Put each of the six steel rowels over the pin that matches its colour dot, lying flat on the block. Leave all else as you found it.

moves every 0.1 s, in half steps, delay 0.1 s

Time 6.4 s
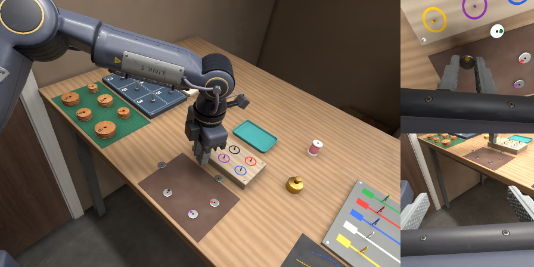C543 R499600229490526596599497511110e442538166 L518624355500600499542499409021e440552352

L522490563
L518498552
L511508529
L503512512
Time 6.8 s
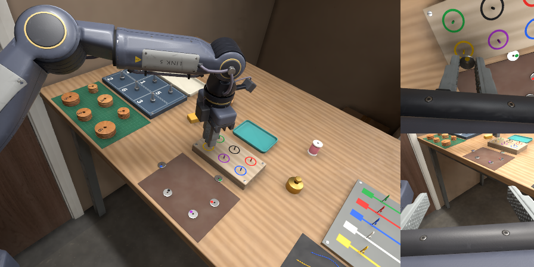C543 R499600229490526596599497511110e442538166 L523623368500600499542499409021e446558353

L501508503
L498504499
hold
L498498499
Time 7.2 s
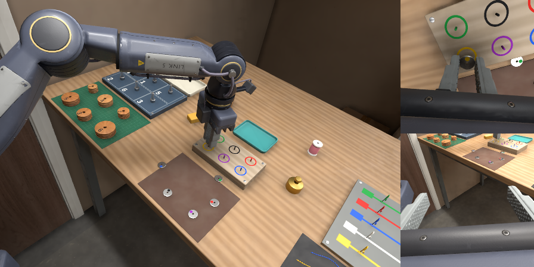C543 R499600229490526596599497511110e442538166 L523625368500600500542500409021e447560354

L498498499
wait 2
L496500498
L496504498
hold
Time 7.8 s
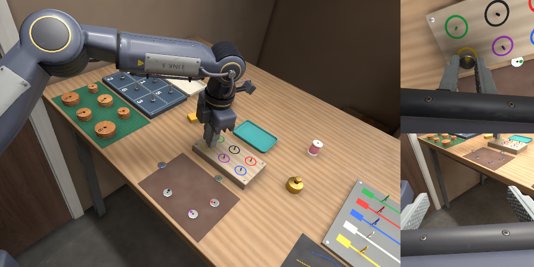C543 R499600229490526596599497511110e442538166 L523626368500600500542500409021e446560354

L498502499
L498502499
L498504499
L496506498
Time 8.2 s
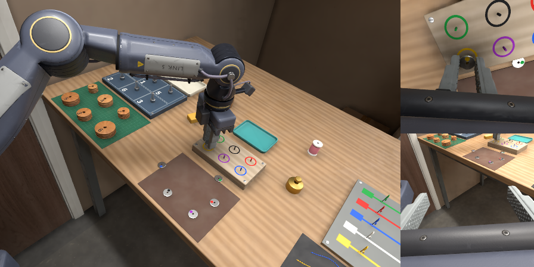C543 R499600229490526596599497511110e442538166 L523627369500600500542500409021e446560354

L496508498
L498508499
L498508499
L499506497
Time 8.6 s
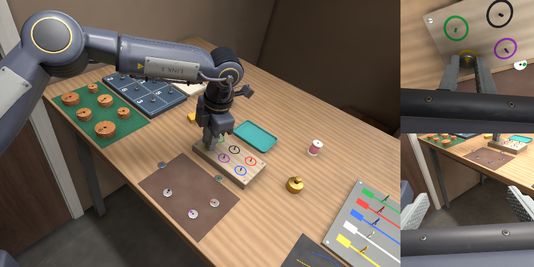C543 R499600229490526596599497511110e442538166 L523629369500600500542500409021e446561355

L499502497501500498512
hold
hold
hold
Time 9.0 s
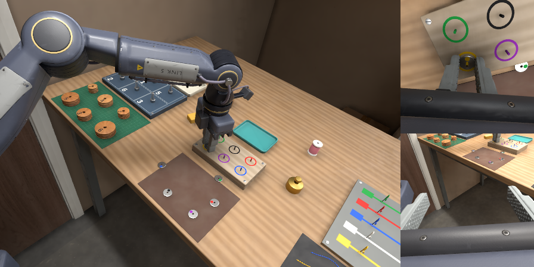C543 R499600229490526596599497511110e442538166 L523630368500600500542500409021e446561355

hold
hold
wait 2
L496492498
L496484498500502500500
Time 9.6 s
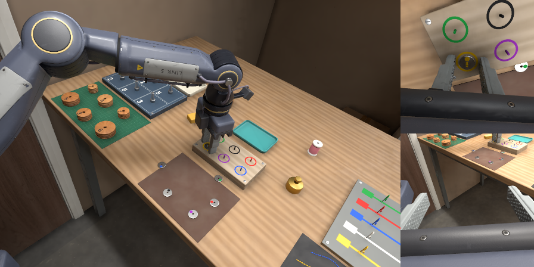C543 R499600229490526596599497511110e442538166 L523630368500600500542500409033e446561355

L498476499500510500500
L499472497499520497500
L494470495500528496500
L484470491500534496500
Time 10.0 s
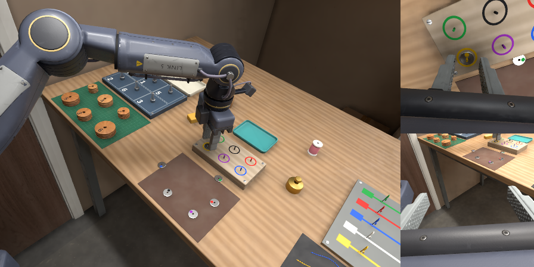C543 R499600229490526596599497511110e442538166 L523626368501600499535499406033e446559354

L466480482498536495500
L448494474498534495500
L441502471498534495500
L443506472498536495500e440474506
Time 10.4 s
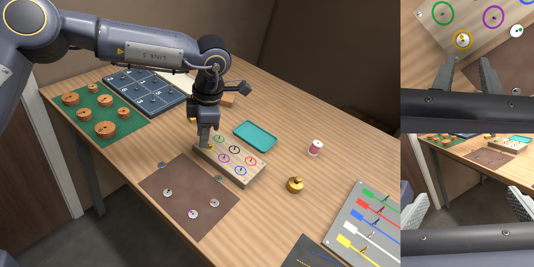C543 R499600229490525596599497511110e442538166 L516622365505600498509498400033e436553355

L443508472498536495500e444478503
L443510472498534495500
L443514470498536495500
L447516472498536495500
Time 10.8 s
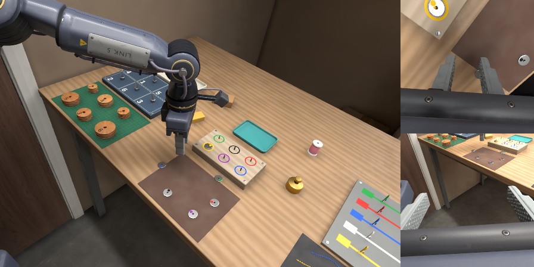C543 R499600229490525596599498511110e442538166 L504624359508600495481497402033e423547355

L455518478498534495500
L466520482497532497500
L481520489499526497500
L494516495499518497500
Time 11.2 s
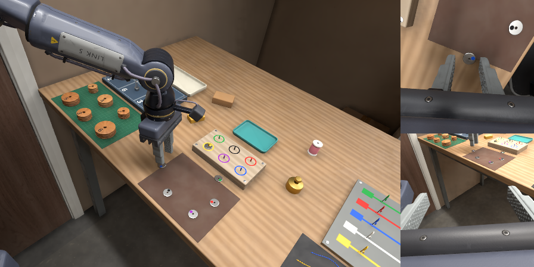C543 R499600229490525596599497511110e442538166 L494629354510599492456497410033e415544355

L498508499
L498504499500502500500
hold
hold
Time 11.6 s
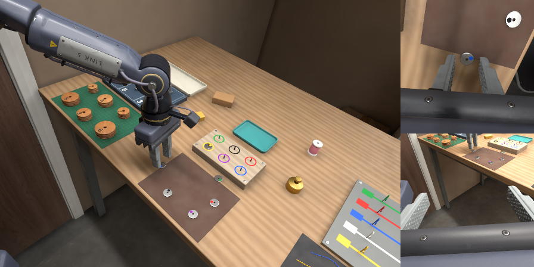C543 R499600229490526596599497511110e442538166 L494631354510599491449497414033e414546356

hold
L496508498
L496516498
L498518499
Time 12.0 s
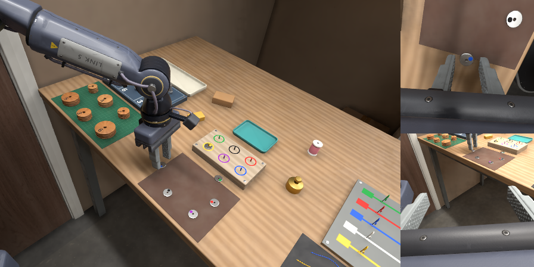C543 R499600229490526596599497511110e442538166 L493633354510599490449497414033e414546356

L500512500501500498500
L498506499
hold
hold
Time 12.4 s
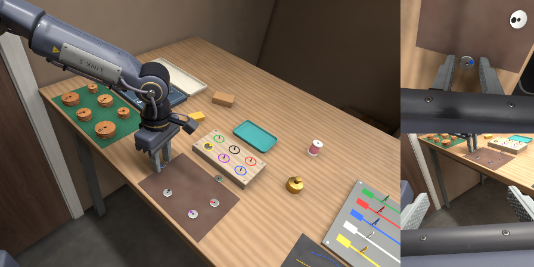C543 R499600229490526596599497511110e442538166 L494636354511599491449498414033e415547357

L498498499500500500480
hold
L498500499
hold
hold
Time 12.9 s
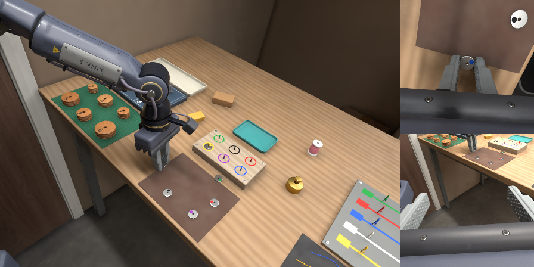C543 R499600229490526596599497511110e442538166 L494636354511599491449498414021e415547357

hold
hold
L498498499500500500490
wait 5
L498488499
L501478498500498500500
L514468498501484503500
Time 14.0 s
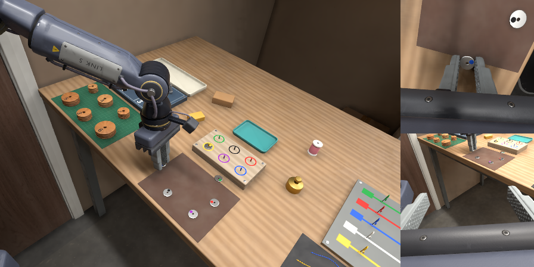C543 R499600229490526596599497511110e442538166 L494634354511599491449497414021e415547357

L534462498502470505500
L557464495502464505500
L576470493502462505500
L582478493502462505500
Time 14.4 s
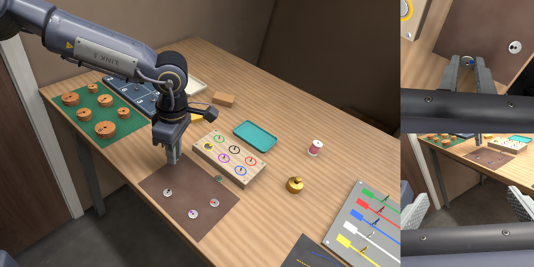C543 R499600229490526596599497511110e442538166 L503627353509599494470497405021e421546355

L585482492502464505500
L585484492503464503500
L585488492503464503500
L587490493502462505500
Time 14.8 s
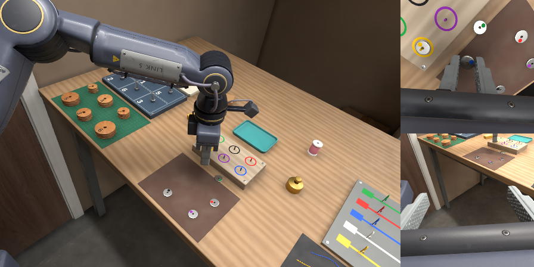C543 R499600229490526596599497511110e442538166 L523624352506600497498497400021e439553354

L585494492504462506500
L572498491505462504500
L555502494503466503500
L534508498501474503500
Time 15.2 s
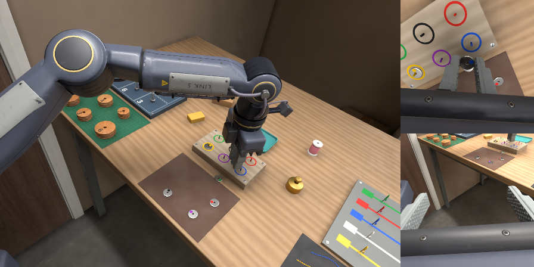C543 R499600229490526596599497511110e442538166 L540623350501600499527499404021e459563346

L514512498501482503500
L503508499
L500504500501498498500
L498502499
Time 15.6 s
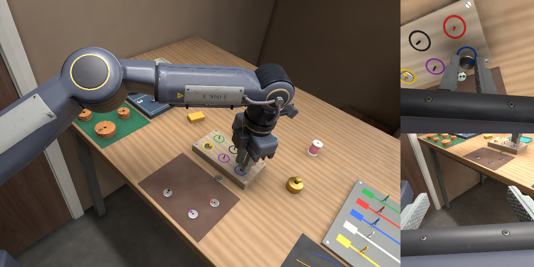C543 R499600229490526596599497511110e442538166 L544625350500600500537500407021e466568342

L498500499500500500500
hold
hold
hold
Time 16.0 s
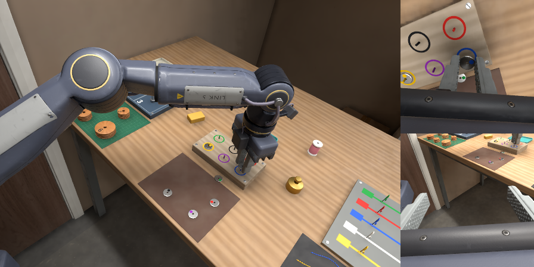C543 R499600229490526596599497511110e442538166 L544626350500600500537500407021e466568342

L496500498
L496502500
L497504501
L498504499
L499506497
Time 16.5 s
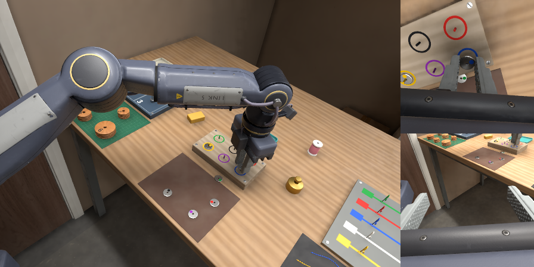C543 R499600229490526596599497511110e442538166 L544627350500600500537500407021e465568342

L498508499
L496510498
L496508498
L498504499
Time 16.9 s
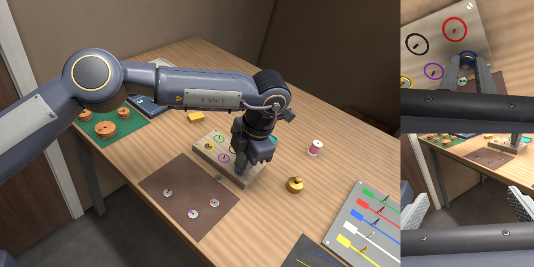C543 R499600229490526596599497511110e442538166 L544629350500600500537500407021e465569343

L498502499500500500512
hold
hold
hold
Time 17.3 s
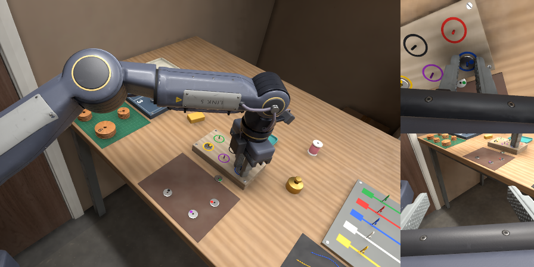C543 R499600229490526596599497511110e442538166 L544630350500600500537500407027e465569343

hold
hold
L498486499
L498474499
L499464497502502496500
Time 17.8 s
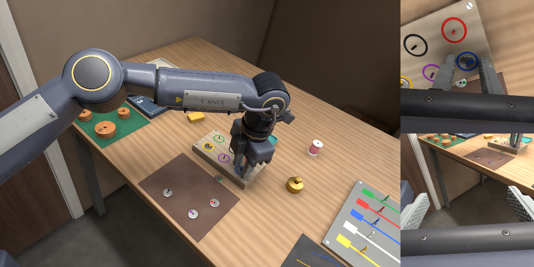C543 R499600229490526596599497511110e442538166 L544629350500600500537500407033e465569343

L496462494502504495500
L482472477501506492500
L464488453503506488500
L451504434505506489500
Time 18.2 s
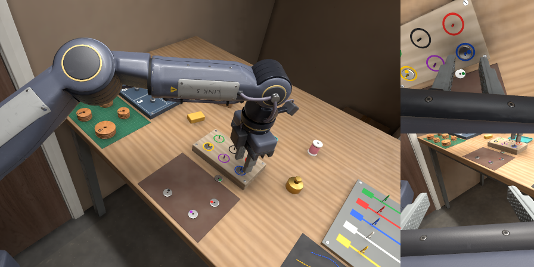C543 R499600229490525596599497511110e442538166 L542622348504600501535500406033e461563344

L443514423504506491500
L449524433502506490500
L461528450502506490500
L475526467501506492500
